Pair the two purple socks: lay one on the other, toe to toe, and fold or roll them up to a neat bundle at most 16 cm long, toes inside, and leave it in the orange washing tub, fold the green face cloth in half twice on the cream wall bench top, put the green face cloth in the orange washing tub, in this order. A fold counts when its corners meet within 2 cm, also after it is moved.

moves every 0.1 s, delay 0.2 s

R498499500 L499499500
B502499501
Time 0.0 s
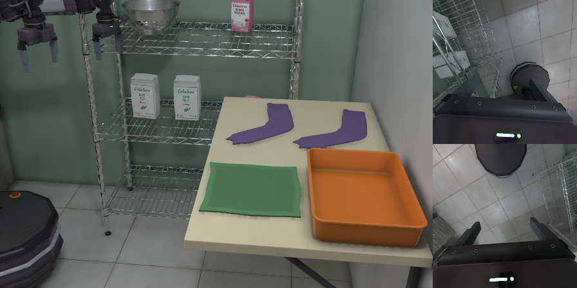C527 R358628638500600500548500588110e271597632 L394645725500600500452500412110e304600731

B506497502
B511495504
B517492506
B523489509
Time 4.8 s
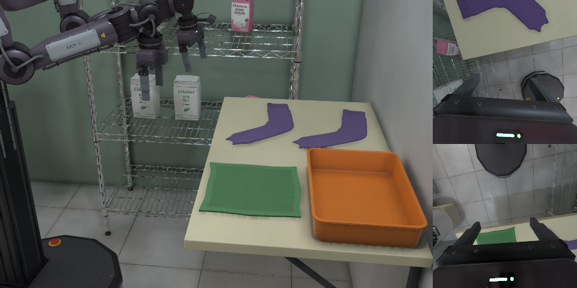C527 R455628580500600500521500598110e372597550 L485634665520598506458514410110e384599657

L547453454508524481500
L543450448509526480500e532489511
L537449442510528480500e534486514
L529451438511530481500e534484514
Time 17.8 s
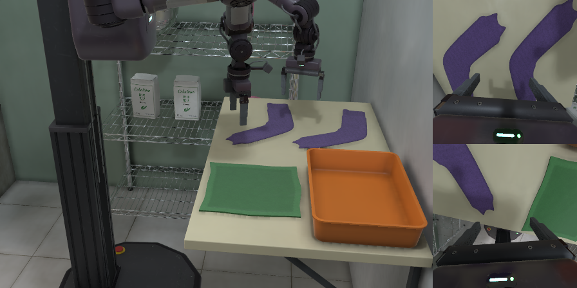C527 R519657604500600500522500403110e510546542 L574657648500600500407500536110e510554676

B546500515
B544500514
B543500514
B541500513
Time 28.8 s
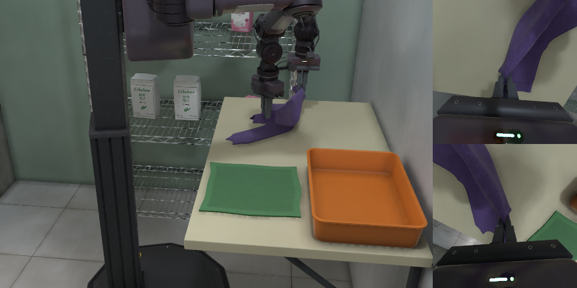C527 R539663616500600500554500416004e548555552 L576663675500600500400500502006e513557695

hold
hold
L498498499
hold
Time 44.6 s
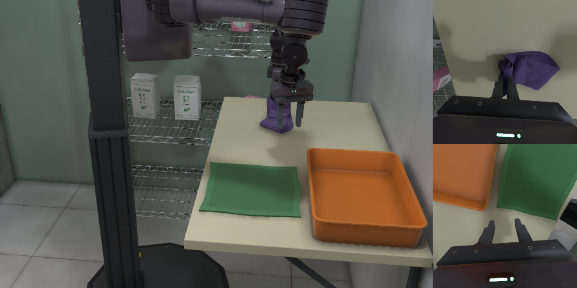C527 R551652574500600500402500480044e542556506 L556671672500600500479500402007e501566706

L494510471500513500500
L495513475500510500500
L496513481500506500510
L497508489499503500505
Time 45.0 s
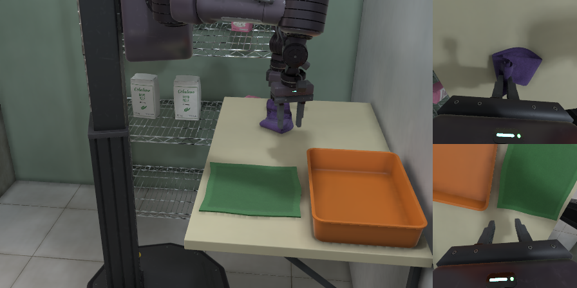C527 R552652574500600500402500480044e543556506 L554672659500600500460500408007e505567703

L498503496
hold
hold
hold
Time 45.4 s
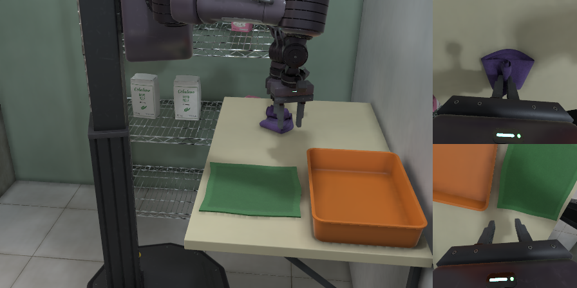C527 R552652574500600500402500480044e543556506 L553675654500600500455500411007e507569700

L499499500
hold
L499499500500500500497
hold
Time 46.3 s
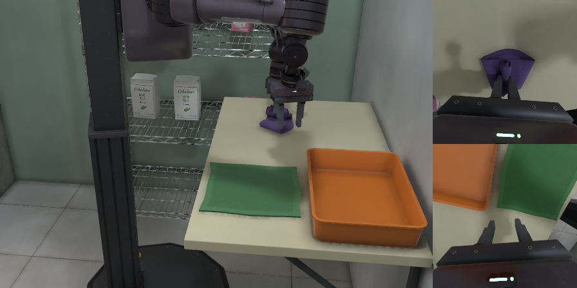C527 R552652574500600500402500480044e543556506 L553675654500600500455500411010e507569700

L498504498501500499540
L498508498501500500532
L499506499
hold
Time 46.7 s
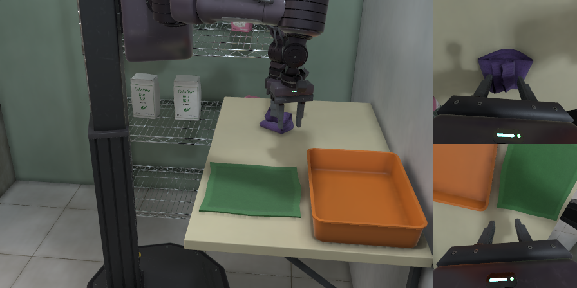C527 R552652574500600500402500480044e543556506 L553676653500600500455500411063e507570700

hold
hold
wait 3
L494501490500500500487
L488504480500500500469e506503492
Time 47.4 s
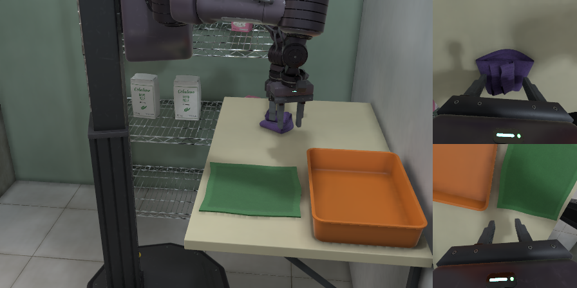C527 R552652574500600500402500480044e543556506 L552677653500600501455500411080e508571699

L484506472e508505489
L484505470500500500470e508507488
L487492477e506501493
L493476488500500500495e502491501
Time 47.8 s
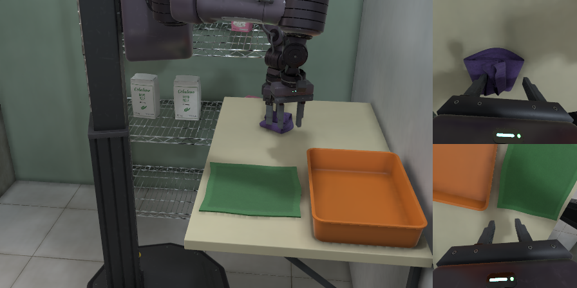C527 R552652574500600500402500480044e543556507 L549679646500600500455500411080e510572696

L499468502e498486507
L504468513500500500513e495482511
L509475523
L512483529500500500507
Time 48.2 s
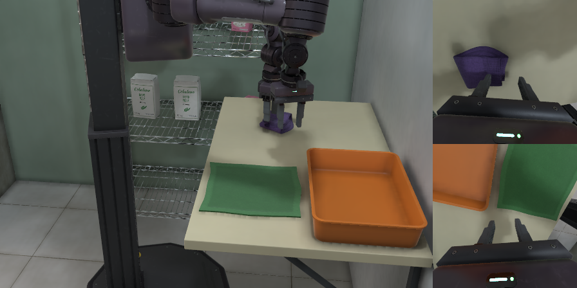C527 R552652574500600500402500480044e543556506 L546671640500600501455500411060e511569696

L512489527
L509491521
L504495512
L501498503500500500500
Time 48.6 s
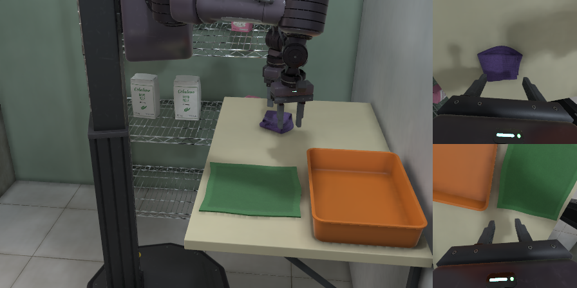C527 R552652574500600500402500480044e543556507 L550663651500600500455500411080e506564702

hold
L499499499
L499501500
L498512499
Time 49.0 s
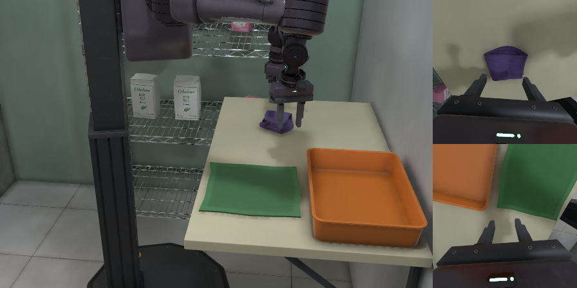C527 R552652574500600500402500480044e543556507 L552662654500600500455500411080e505563703

L497524498
L497536498
L497542498500501500500e506519489
L497538499e506516489
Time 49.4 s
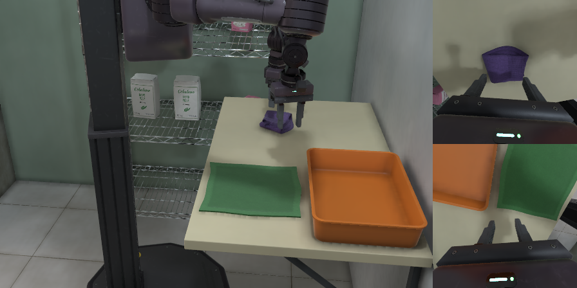C527 R552652574500600500402500480044e543556506 L551667654500600500455500411080e506566702

L499527499
L499514499
L498504500500500499490
L498502500500500500490
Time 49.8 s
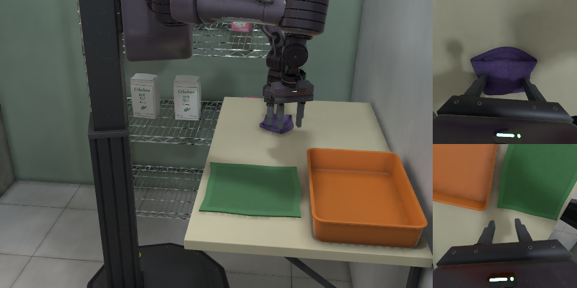C527 R552652574500600500402500480044e543556507 L551683653499600500454500411080e508573698

L499503500499500500490
hold
L498502500500500500490
L497502500500500501490
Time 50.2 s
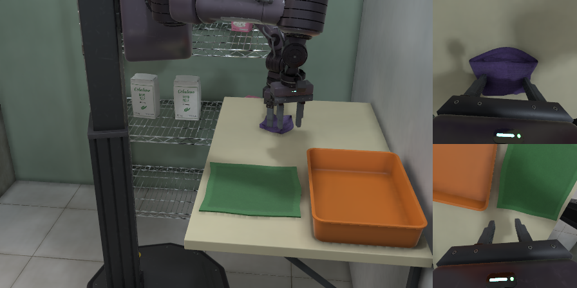C527 R551652574500600500402500480044e543556507 L551684653500600501454501411077e508573698

L498502500499500501490
L498502500499500500490
L497503500500500500490
L497503500500499501490
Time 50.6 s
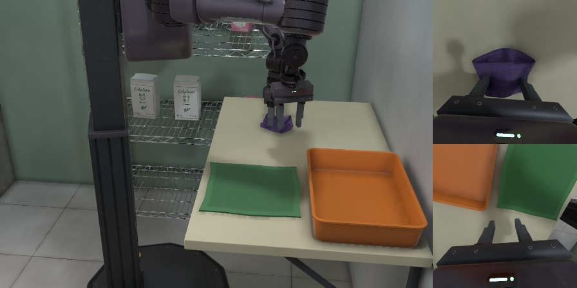C527 R552652574500600500402500480044e543556507 L551684653500600500454500411062e508573698

L498502500500499501490
L498502500500500500490
L498503500500500500490
L498503501500500501490
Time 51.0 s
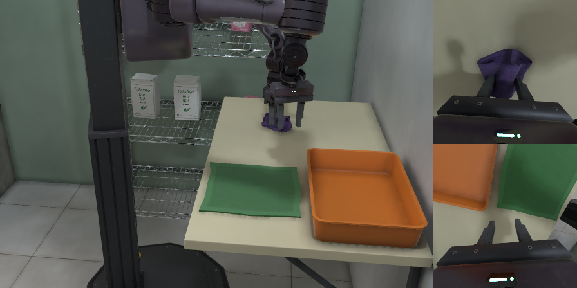C527 R551652574500600500402500480044e543556507 L551684653500600500455500411044e508573698

L497502501499500501490
L497503500499500500490
L498503500500500500490
L498503500500500501490
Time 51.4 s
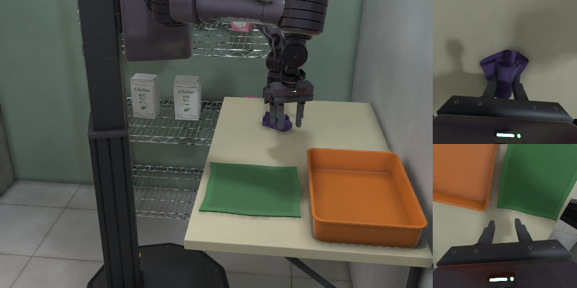C527 R552652574500600500402500480044e543556507 L551684653500600500455500411031e508573698

L497503500500500501490
L497503500500500500490
L497503501500500500490
L497503501500500501490
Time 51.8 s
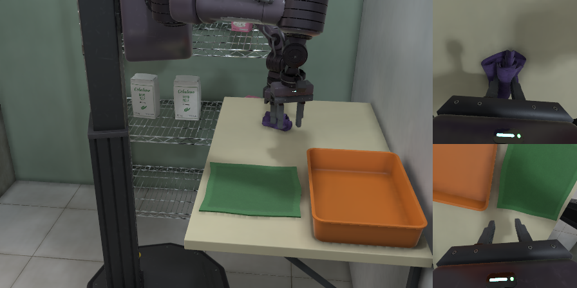C527 R551652574500600500402500480044e543556507 L551684653500600500455500411024e508574698

L498503500500500501490
hold
L497503501
hold
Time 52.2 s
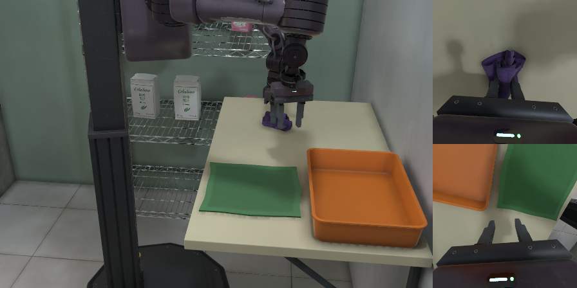C527 R552652574500600500402500480044e543556507 L551684653500600500455500411022e508574698

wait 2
L497493500
L497482500
L498469500
L499459500e498479508
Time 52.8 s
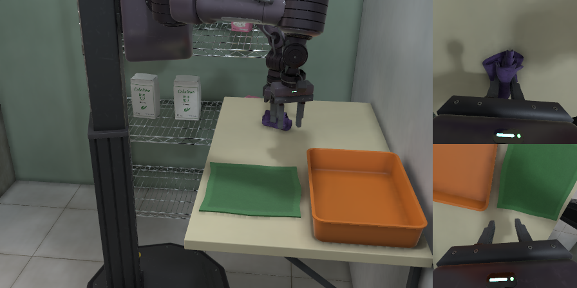C527 R552652574500600500402500480044e543556507 L551681653500600500455500411021e508573698

L499455500e498478507
L499457500e497481506
L499466500e499485503
L499476500e499490502
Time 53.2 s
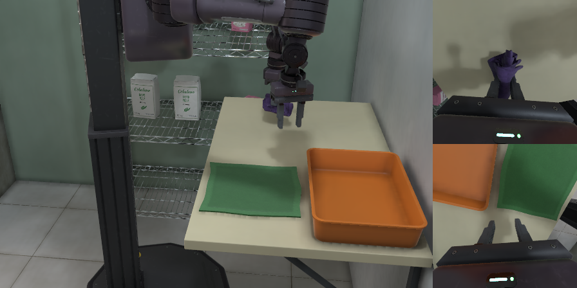C527 R552652574500600500402500480044e543556506 L551664653500600500455500411021e506565702

L499487500e501495500
Le501499499
hold
hold
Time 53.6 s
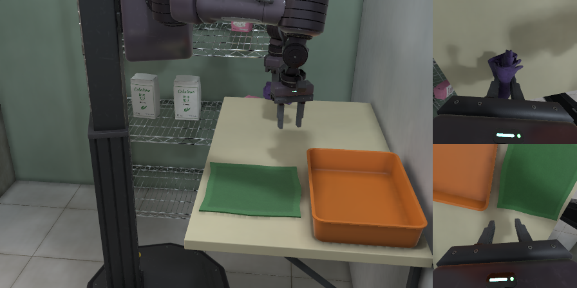C527 R552652574500600500402500480044e543556507 L551656653500600500455500411021e505560704

hold
hold
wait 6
B499496495
B498487481
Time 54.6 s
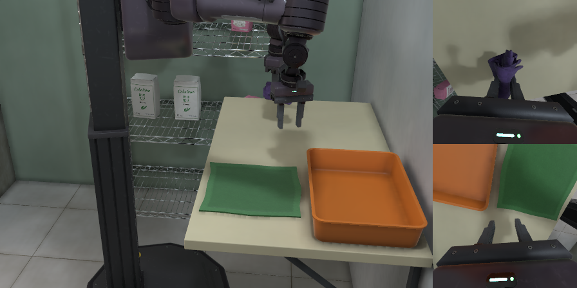C527 R552652574500600500402500480044e543555507 L551656653500600500455500411021e505560704

B496474463
B494464448
B492458440
B491456438
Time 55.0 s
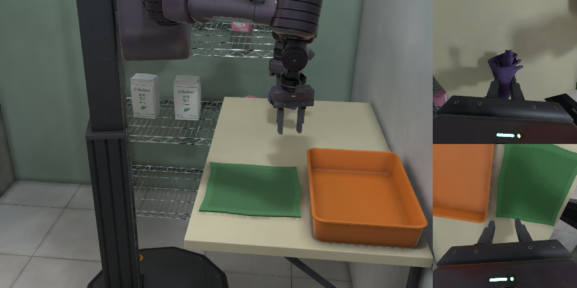C527 R550652560500600500401500487044e538555496 L555656639500600499448499414021e511560695

B492460443
B494468454
B496480470
B498492487
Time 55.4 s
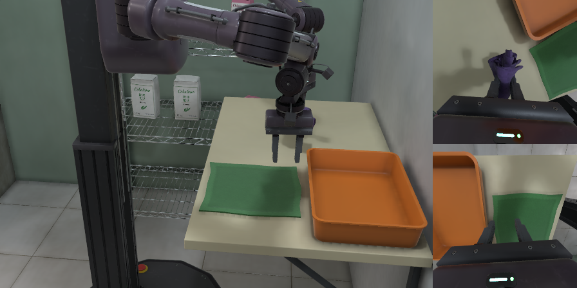C527 R542652520500600501400500505044e518555462 L561655597500600501434501425021e528560663

hold
R500499503499500500500
hold
hold
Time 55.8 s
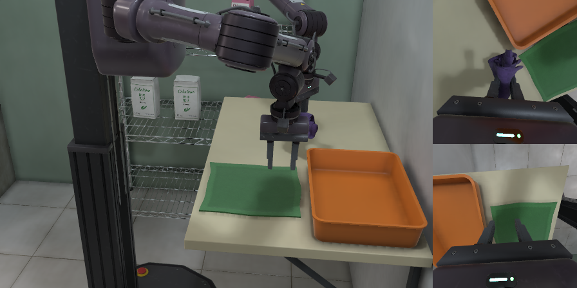C527 R539652515500600500400500509044e511555453 L561656591500600500431500428021e532560653

R498500497
hold
hold
hold
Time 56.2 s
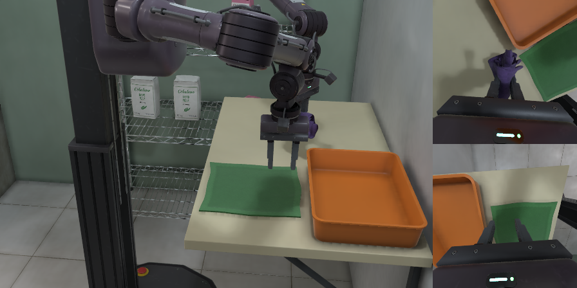C527 R539652515500600500400500509044e511555453 L561656590500600500431500428021e532560653

hold
hold
hold
L505499489500497500500
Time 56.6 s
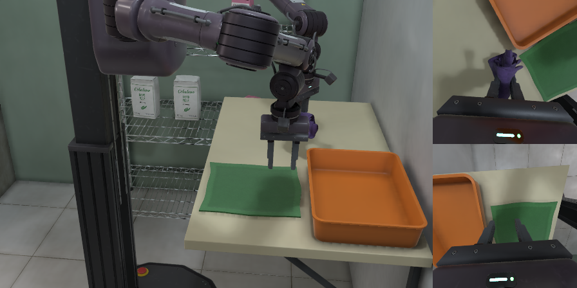C527 R539652515500600500400500509044e511555453 L562656591500600500431500428021e532560653

L512500477500493500500
L519500465500490500500
L524500456500487499500
L526501453500486499500e517501446
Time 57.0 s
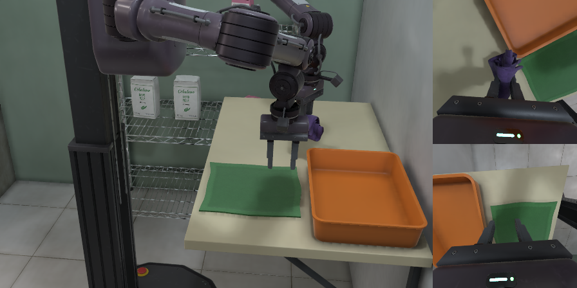C527 R539652515500600500400500509044e511555453 L565656584499600500437500423021e535561648

L526501452500485499500e515491439
L527500453500485499500e510491436
L527504455500486499500e502502436
L522518462499488499500
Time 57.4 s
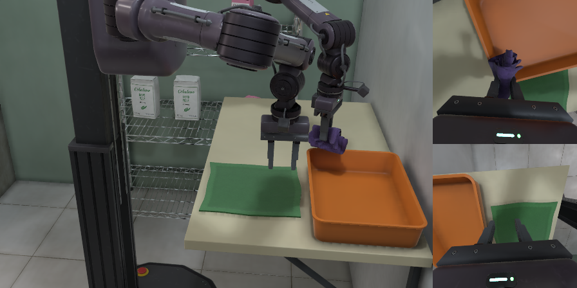C527 R539652515500600500400500509044e511555453 L578657563500600500455500411021e542561625

L516534472499491499500
L508545487500494499500
L502549498
L499542503
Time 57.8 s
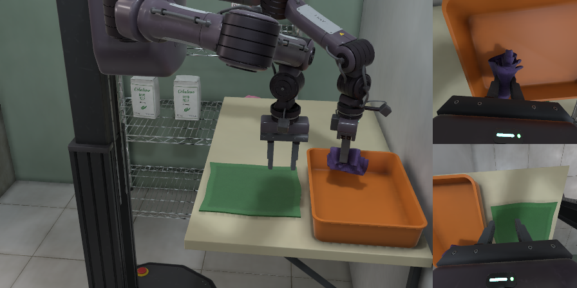C527 R539652515500600500400500509044e511555453 L587667548500600500470500405021e541566600

L498530503
L498515503
L496505503500501500504
L496505504
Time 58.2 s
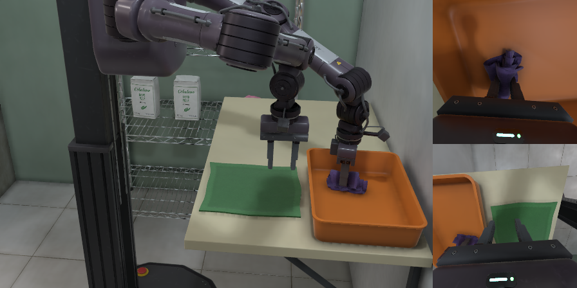C527 R539652515500600500400500509044e511555453 L588683547500600500471500404021e534579587

L496505504500499501512
hold
L496505504500499500529
hold
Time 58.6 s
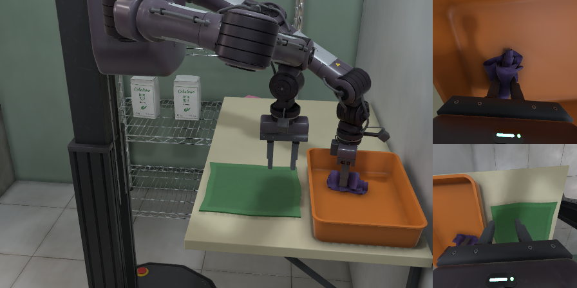C527 R539652515500600500400500509044e511555453 L588683547500600500471500404028e532580585

L496503505500500501521
hold
L495502504499500500521
hold
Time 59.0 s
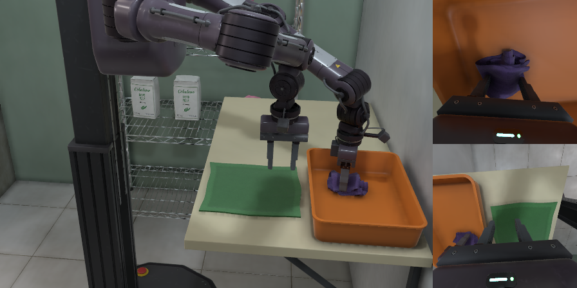C527 R539652515500600500400500509044e511555453 L588683547500600500471500404067e532580584

hold
R499499501
hold
hold
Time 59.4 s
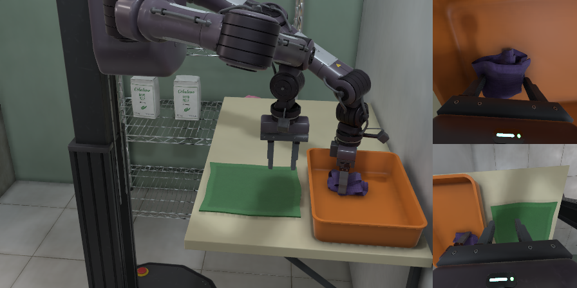C527 R539652515500600500400500509044e511555453 L588684547501600500471500404084e533580586

hold
hold
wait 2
R500501501 L496489504500499501500
R500503502 L496476503
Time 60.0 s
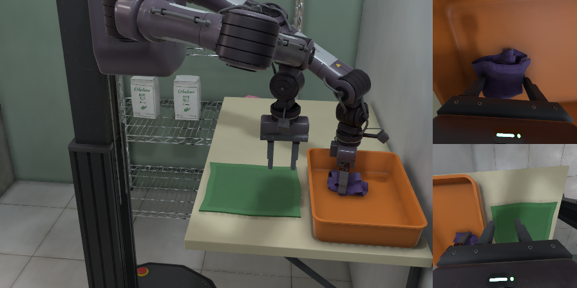C527 R539652515500600500400500509044e511555453 L588684547501600500471500404084e533580586

R501504502 L497463504500500500500e517474524
R501505502500501500500 L495456504500503500493
R501506502 L489460508500510500495
R501506502 L481470512500518500489
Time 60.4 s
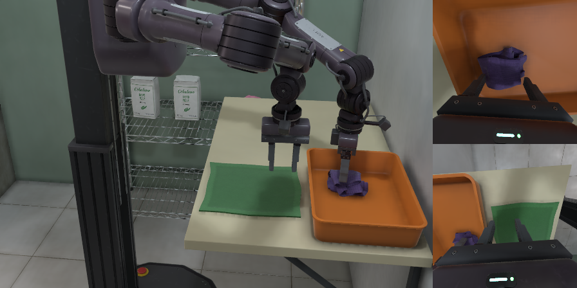C527 R540654515500600500400500509044e511556453 L587672548500600500471500404084e538573594

R501505502500501500500 L477484515500523501500
R501505502 L476494515500525501490
R501505502 L476500515500526500500
R501504502 L476501515500525500483
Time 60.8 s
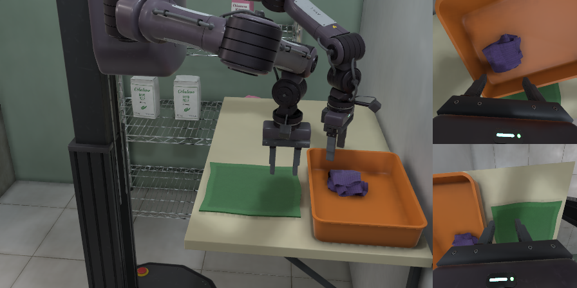C527 R541657515500600500401500511044e512557454 L580662552500600500446500416079e542563608

R501504502 L476501515500525500500e500491518
R501504501500501499500 L476501514500525501495
R501505501 L476501514500525501500
R501505501 L477501514500525500494
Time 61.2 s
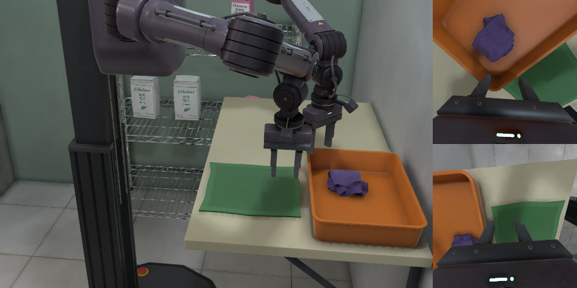C527 R542659516500600500401500511044e513559455 L569662559501600500418500443057e543560619

R501504501 L477501515500525500500
R501504501499501500500 L476501515500524500495
R501505502 L477501514500524500500e499492510
R500504502 L478501513500523500500e499491509
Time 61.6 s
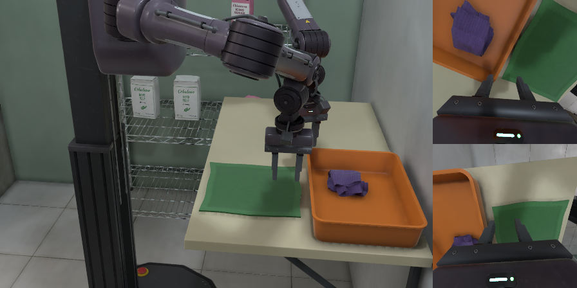C527 R543661516500600500401500512044e513560456 L559663565500600500402500479046e542557626

R500503501 L483501511500518500500
R500502500 L488500508500513500500
L493500504
L497500501500502500497
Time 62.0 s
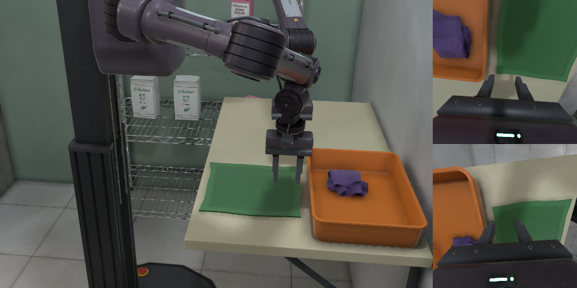C527 R543663517500600500401500513044e514561457 L551663570500600500400500509046e541553631

hold
L499499500
hold
hold
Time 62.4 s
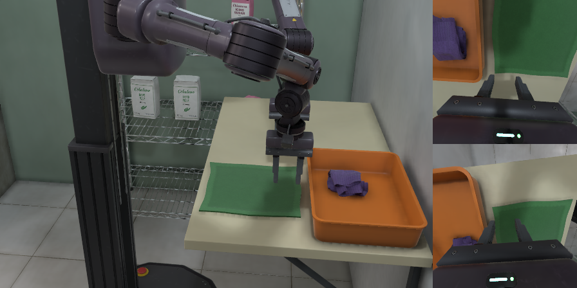C527 R543663517500600500401500513044e514561458 L550664570500600500401500513046e541553632

hold
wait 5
R501508500 L500508501500499500500
R503517501 L501517502
R505526502500499500500 L503526503500499500500
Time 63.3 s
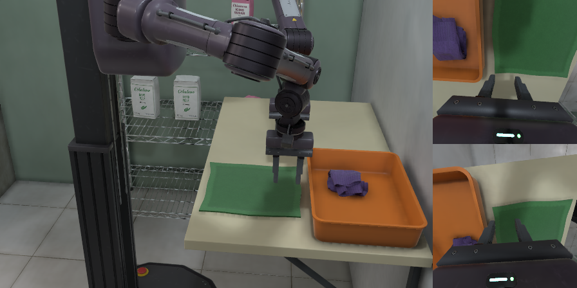C527 R543663517500600500401500513044e514561458 L550664570500600500401500513043e541553632

R507531502 L504531503500499500500
R505534502500499500500 L502534503
R503532502 L501533502500499500500
R500526501 L500527501e499522494
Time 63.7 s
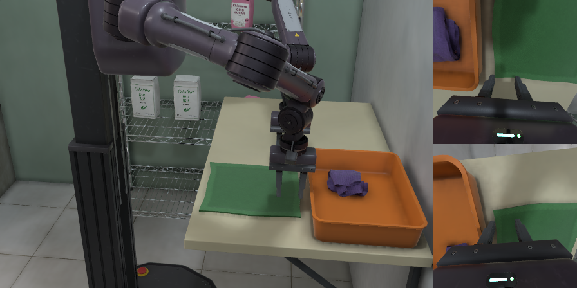C527 R546676517500600500401500512044e516567461 L552676571500600500401500512043e541560630

R499519500 L499518501e498520499
R499509500 L498509501e498512501
R499502500500500500490 L499502501500500500490e499505499
R498502500500500500490 L498503501500500500490
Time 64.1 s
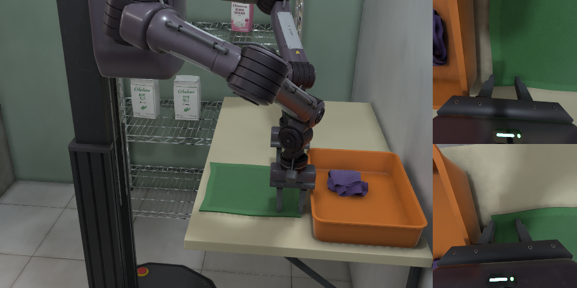C527 R547686518500600500401500511044e517575464 L552686572500600500401500511043e540569628

R497502500500500500490 L496503501500500500490
R494502501 L493502501
R490501501 L492502502500500500490
R490502501500500500490 L490502502500500500490
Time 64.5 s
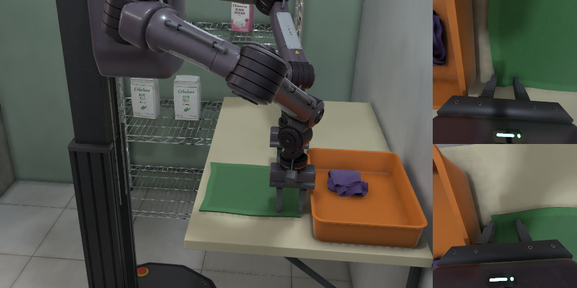C527 R547686518500600500401500511043e516575465 L552686572500600500401500511034e540570628

R490502501500500500490 L489502502500500500490
R491502501500500500490 L491502502500500500490
R492502500500499500490e501499501 L494502502500499500490
R494502500500500501491 L495503502500500500490
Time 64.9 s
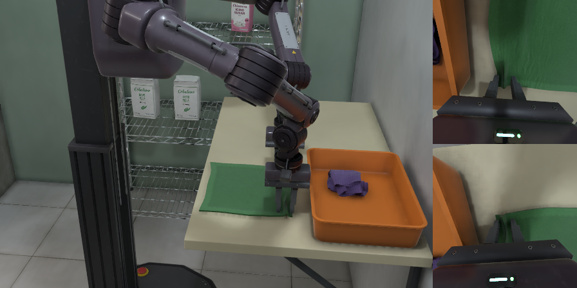C527 R543686518501600500401501511019e516575463 L548686572500600500401500511023e540570630

R496502500500500501493 L496502502500500501490
R497502500500500500495 L497502502501500501490
hold
L498502501500500500493
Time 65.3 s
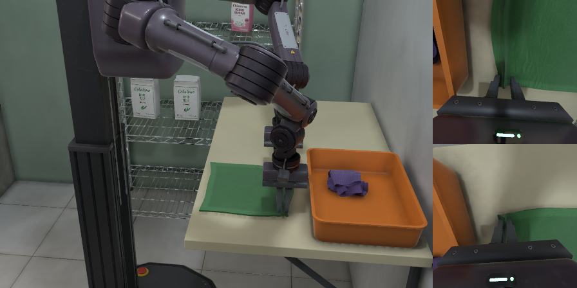C527 R542686518501600500401501510005e516574463 L548686572500600499401500511018e540570630

R497502499500500501500 L499502501500500500493
hold
hold
R492492500 L492492502
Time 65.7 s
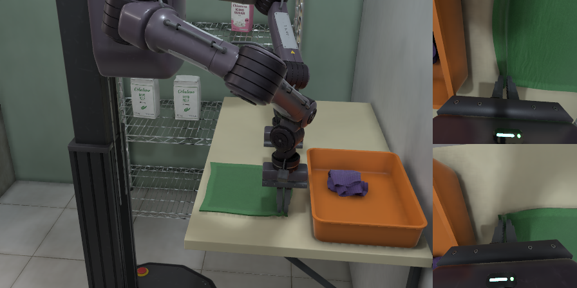C527 R542686518501600500401501511005e516574463 L548686572500600500401500511007e540570630

R485481501 L484481502
R479470502500499500500 L477470502500499500500
R472465502 L470465502
R465467503500499500500 L463468502500498500500e500484508
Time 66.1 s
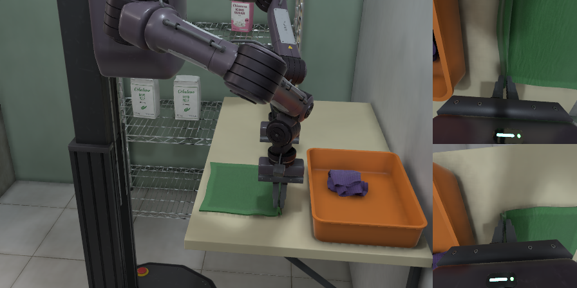C527 R538681518500600500401500510005e515573461 L543681573500600500401500511006e540569632

R460475504500498500500e494489489 L458476503500498500500
R457490504500497500500e496497496 L454490503500498500500
R456505504 L454505503500498500500
R459519504500498501500 L457519503501498500500
